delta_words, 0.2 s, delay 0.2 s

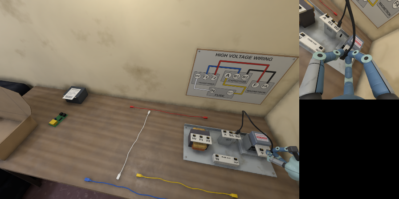R 529 569 263, 2 60 80, 100 -5 1, 5, tips 0 -23 145, 6 0 146, -4 0 145. Base. Head 3 44. Camera 744, 0 70 72, 100 0 0

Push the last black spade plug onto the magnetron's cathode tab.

R right 28 up 10 away 22 tipaway 10 cw 12 tipright 1 open 29t500527484i462482462m536482464 B500500500 E500501
